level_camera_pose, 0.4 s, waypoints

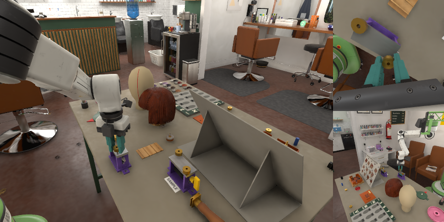R -169 444 534, 0 100 0, 97 0 -23, 25. Base. Camera 550, 0 49 87, 100 -1 0
R458611384500600500597500477025 B500500500

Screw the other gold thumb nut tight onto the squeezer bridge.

R458613384500600500597500477000
